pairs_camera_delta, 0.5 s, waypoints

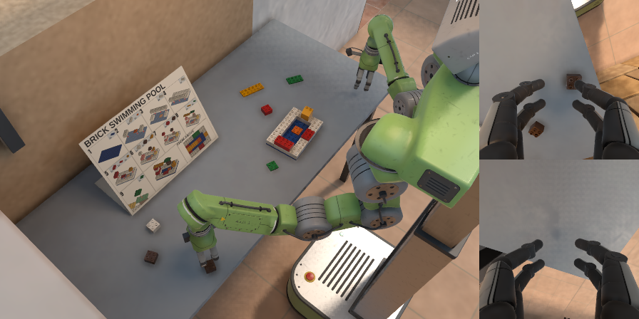R 471 -302 1638, 0 57 82, 29 -79 54, 50, tips 19 -33 147, 18 33 147, -18 33 147, -18 -33 146. L -105 262 1248, 0 56 83, 39 76 -52, 45, tips 19 31 146, 18 -31 147, -18 -30 147, -18 31 146. Base. Camera 1249, 0 -57 -82

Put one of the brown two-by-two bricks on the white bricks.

R: position x=+0 y=+0 z=+0 thumb thumb_x=+0 thumb_y=-1 thumb_z=+1 index index_x=+0 index_y=-1 index_z=+0 middle middle_x=+0 middle_y=+0 middle_z=+0 ring ring_x=+0 ring_y=+0 ring_z=+0 | L: position x=+0 y=+35 z=-14 rotation rx=-0.6 ry=-0.1 rz=+0.0 grip=+1 thumb thumb_x=+0 thumb_y=+0 thumb_z=+0 index index_x=+0 index_y=+0 index_z=+0 middle middle_x=+0 middle_y=+0 middle_z=+0 ring ring_x=+0 ring_y=+0 ring_z=+0 | base forward=+0 left=+0 turn_left=+0.0
